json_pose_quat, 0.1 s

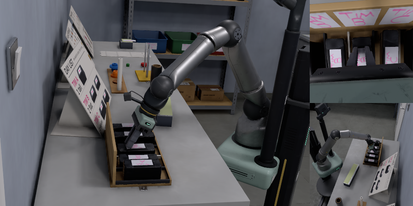R 315 558 852, 33 30 -90, 67 -74 0, 18. Base. Camera -316 1559 1472, 44 -82 -37, -86 -50 8
{"arm": {"position": [0.315, 0.558, 0.852], "rotation": [0.081, -0.909, -0.349, -0.211], "gripper": 0.018}, "base": [0.000, 0.000, 0.000]}

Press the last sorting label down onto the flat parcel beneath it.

{"arm": {"position": [0.315, 0.558, 0.847], "gripper": 0.013}}
